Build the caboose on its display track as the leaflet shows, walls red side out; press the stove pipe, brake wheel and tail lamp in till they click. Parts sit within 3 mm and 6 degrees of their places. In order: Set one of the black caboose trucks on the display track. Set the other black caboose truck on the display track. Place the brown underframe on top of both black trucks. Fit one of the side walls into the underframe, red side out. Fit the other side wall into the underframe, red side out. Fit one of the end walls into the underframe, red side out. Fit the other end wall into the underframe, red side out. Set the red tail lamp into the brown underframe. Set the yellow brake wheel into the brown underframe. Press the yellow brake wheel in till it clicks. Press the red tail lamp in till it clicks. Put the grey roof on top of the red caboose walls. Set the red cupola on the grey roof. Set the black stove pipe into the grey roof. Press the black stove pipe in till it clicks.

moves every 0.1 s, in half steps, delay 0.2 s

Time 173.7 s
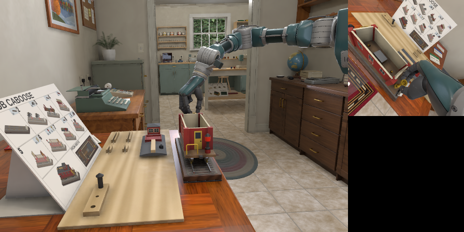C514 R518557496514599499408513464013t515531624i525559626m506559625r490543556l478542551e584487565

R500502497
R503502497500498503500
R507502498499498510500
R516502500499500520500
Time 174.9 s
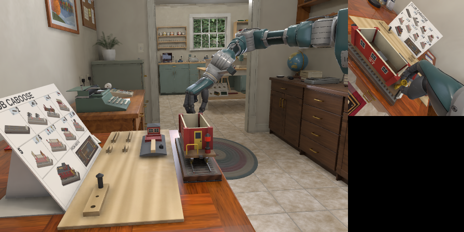C514 R520558496492600498407492464013t514531624i525558626m507560626r490543556l478542551e589490571

hold
R501506498500500497500
R500510500
R501510498500500497500t504515496m499495498
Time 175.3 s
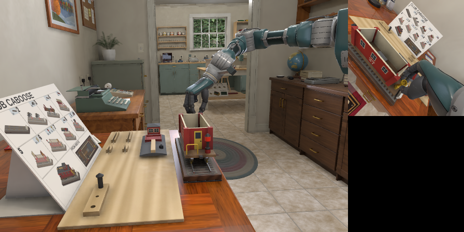C514 R520558496492600498407492464013t514531624i525558626m507560626r490543556l478542551e590490571

hold
hold
hold
Rt502508498i498494498m500498499
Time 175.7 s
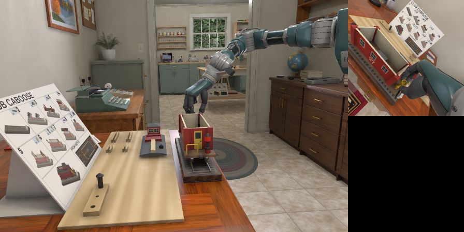C514 R520559496494600498407494464013t515531625i525558626m506559625r490543556l478542551e589490571

Rt499500500i500499500m501500500
Rt500499500i500501500m500501500
Rt500499500i500502500m500502500
Rt501498500i500502500m500503500
Rt501498500i500503500m500503500
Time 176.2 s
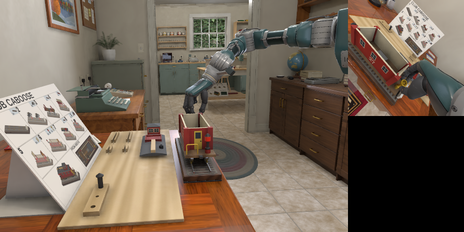C514 R520559496494600498407494464016t514529625i525559626m506560626r490543556l478542551e589490571

Rt501493500i499510499m500508500r500499504l500499503
Rt500495500i499509499
Rt500498500r500498507l501498506
R504496498i499501500m500501500l501499503
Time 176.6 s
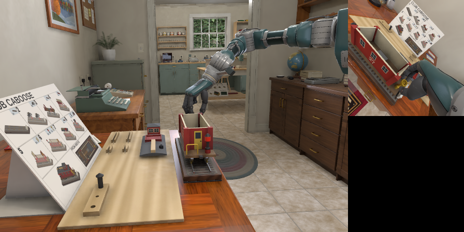C514 R520559496494600498407494464023t515526625i525564626m506564626r490543556l478542551e589490571

R501482498t500496500i499505500m500505500r500501503
R503462497503496500500t500490500i500510500m500511500r500500502l500500502
R505438497510490501500t500484500i500515500m500516500r500500502
R512434495520478504500t500482500i500517500m500517500
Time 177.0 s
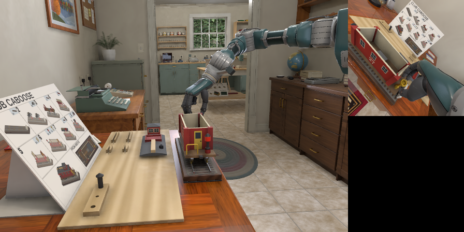C514 R520558496494600498407494464032t515523625i524571626m506570626r490541563l478540556e589490571

R519456493538462508500m500512500r500500501l500500502e503468500
R525484489552450510500t500493499r500499501
R526496491558444509500l501500501
R528498492558442509500
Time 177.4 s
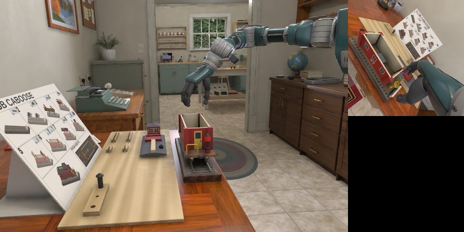C514 R522547497491599510413497450071t515504625i524590626m506589626r490541565l478540558e589485571

R528498495558442509500
R529498493558442509500
R529502496558444509500
R528504498556442511500e503484500
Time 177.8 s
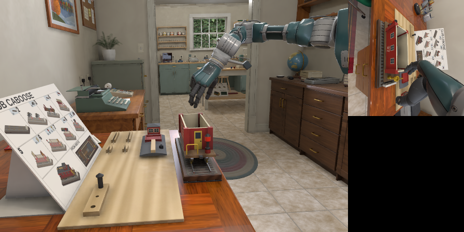C514 R526545497474587541439518423074t515502624i524591626m506591626r490540566l479540559e585480566

R526508501554442514500e506486502
R523512501551440514500e511492512
R520518504549440513500e516498521
R518522507549438513500e521512528
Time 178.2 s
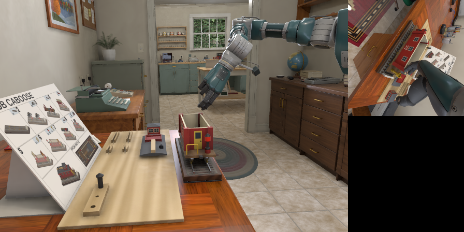C514 R530545497448565556469547417075t515502624i524591626m506591626r490540566l479540559e582477561

R518524507550436516500e526524535
R518526510548436514500e534530547
R515524510548438514500e538534551
R514522512548438514500e548538558
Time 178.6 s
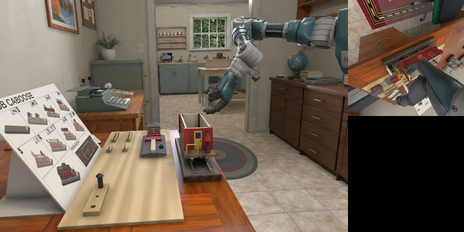C514 R532547498420540545497572431075t515502624i524591626m506591626r490540566l479540559e582479562

R512522510547436516500e555536562
R512520510547436516500e561530564
R512520510547436516500e565526563
R508526509545442515500
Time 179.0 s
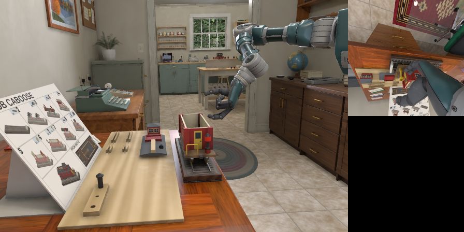C514 R534551499403521516513591460075t515502624i524591626m506591626r490540566l479540559e587486568

R499540507537450513500
R492552501528464508500e538524529
R488556498515480504500
R490550497
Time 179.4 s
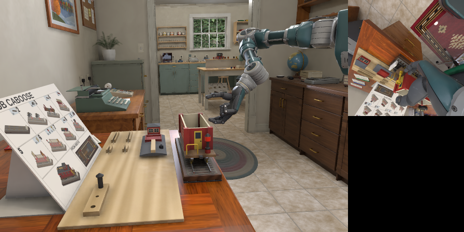C514 R534556500402511481512599495075t515502624i524591626m506591626r490540566l479540559e593490574

R492536494
R497522495501500498500
R500512497
hold
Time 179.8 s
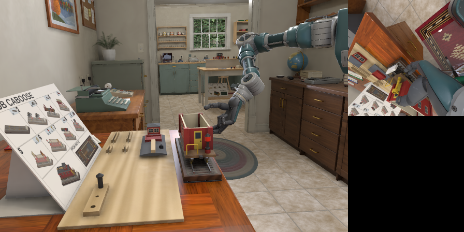C514 R532565500404511473510599502075t515502624i524591626m506591626r490540566l479540559e592495573

hold
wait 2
R494500495500502503500
R484502494
R472504490500502503500
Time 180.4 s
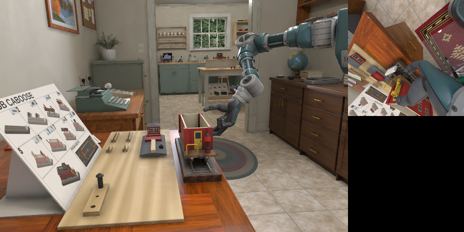C514 R532566500404511473511599503075t515502624i524591626m506591626r490540566l479540559e592496573

R465506489
R465504489
R469504490
R480502493
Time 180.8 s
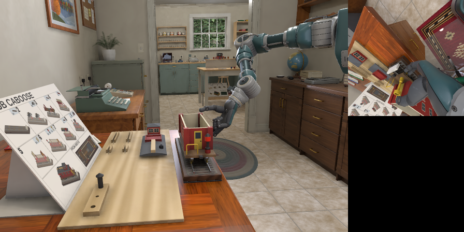C514 R526567498404510474509600502075t515502624i524591626m506591626r490540566l479540559e589496570

R488504495
R495502496
hold
hold
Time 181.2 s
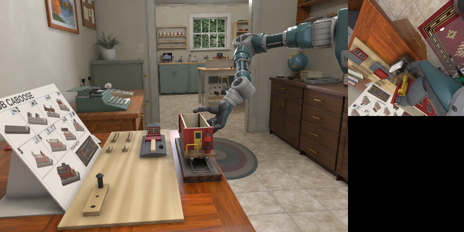C514 R521567497404510474509600502075t515502624i524591626m506591626r490540566l479540559e587496568

hold
R504502498500502500500t500507501i500495500m500495500
Rt500513501i500490500m500489500
Rt500512500i500489500m500488500
Rt500509500i500493500
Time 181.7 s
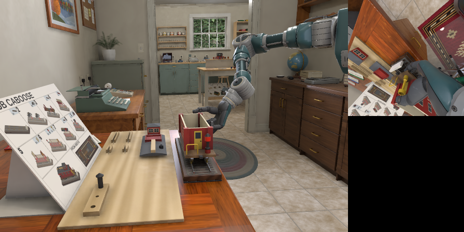C514 R521567497404510475510600502069t515505625i524589626m506589626r490540566l479540559e587496567

R501500498t501505500i500498500m500497499
Rt501518498i499492499m500492497r500500497l500500498
Rt502532495i499486499m500485496
Rt502534493i499483498m500482496r500500497l500500497
Rt503536492i499480498m500479496r500500497
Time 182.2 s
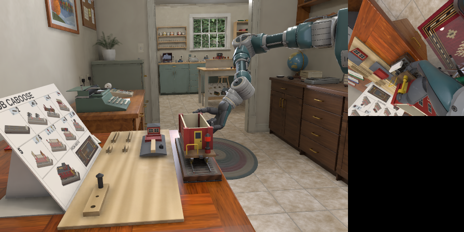C514 R521567497404510475510600502061t515510625i524585625m506585626r490540565l479540559e587497567

Ri498479497m499479495r500500497l501501498
Rr500500497l501501498
Rr500500497l501501498
Ri499481498l500500498
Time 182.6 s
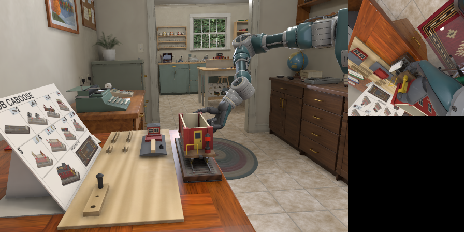C514 R521567497404510475509600502058t515512625i524584625m507584625r490540561l479540556e587497567

Rr500501498l500500498
Rr500501498l500500498
Rl500501498
Rr500501499
Rt501520497i499489499m500489498
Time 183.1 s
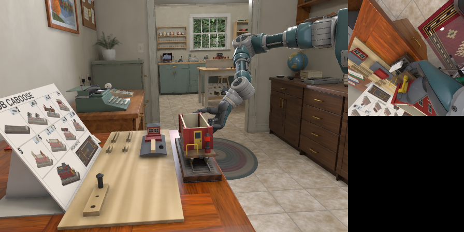C514 R521567497404510475509600502057t515511625i524584625m506584625r490541557l479541552e587497567

Rt500502500i500499500m500499500r500500501l500499501
Rt500499500i500501500m500501500
Rt500499500i500502500m500501500
Rt500499500i500502500m500501500
Rt500498500i500502500m500502500
Rt500491500i500507500m500507500r500500502l500500502
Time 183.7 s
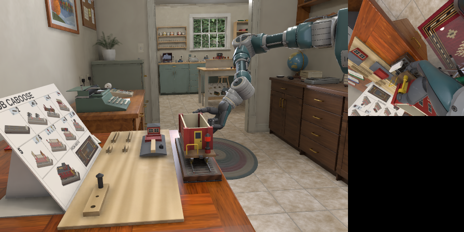C514 R521567497404510475510600502063t515509625i524587625m506587625r491541558l478540552e587497567

Ri500507500m500509500r500499504l501498503
Rt500495500i500504500m500505500l501499505
R504502498i500499500m500500499r500498503
R516502500i500499500m500498500r500500502l500500503
R534502500r500500502
